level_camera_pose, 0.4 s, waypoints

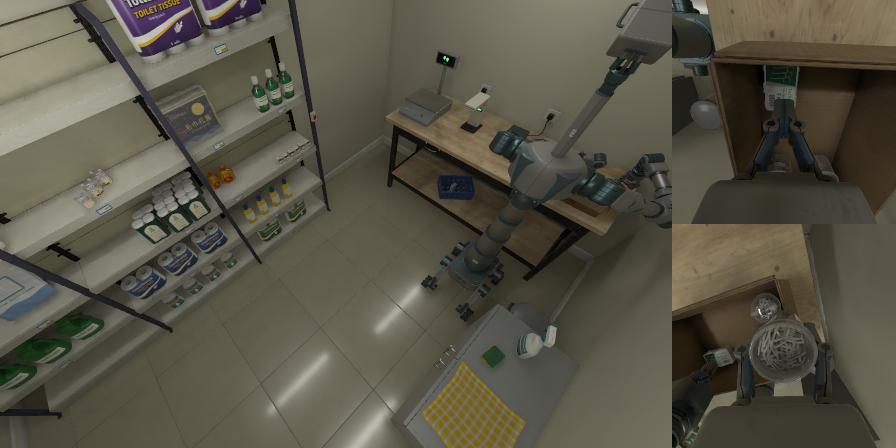R 1528 1269 1050, 23 96 12, 45 0 -89, 49. L 1331 1377 1170, -12 99 12, 74 0 67, 0. Base. Camera 2365, -7 82 57, 100 8 0
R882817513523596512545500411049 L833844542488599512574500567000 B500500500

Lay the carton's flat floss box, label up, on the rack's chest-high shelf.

R882817513523596512545501411046 L832852543489599512574500567000
